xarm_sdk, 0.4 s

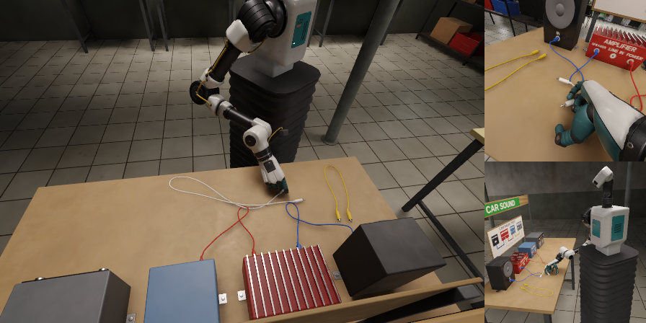R 312 -286 7, 23 38 -90, 86 -51 0, 38, tips 15 11 114, 15 84 115, 6 43 74, -10 40 66, -22 39 60. Base. Camera 574 -789 716, -47 48 -74, 69 73 3
arm.set_servo_cartesian([312.3, -285.9, 7.1, 180.0, -26.4, 59.6])
arm.set_gripper_position(335)
arm.move_thumb(15.0, 10.6, 114.0)
arm.move_index(15.2, 83.7, 115.0)
arm.move_middle(6.3, 43.2, 73.8)
arm.move_ring(-9.9, 40.4, 66.0)
arm.move_little(-21.5, 38.7, 59.7)
base.move(0.0, 0.0, 0.0)

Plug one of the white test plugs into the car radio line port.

arm.set_servo_cartesian([314.6, -286.1, 28.5, 179.9, -26.4, 59.7])
arm.set_gripper_position(339)
arm.move_thumb(14.7, 10.4, 113.9)
arm.move_middle(6.3, 43.5, 73.2)
arm.move_little(-20.9, 39.6, 59.2)
base.move(-0.1, -0.1, 0.0)
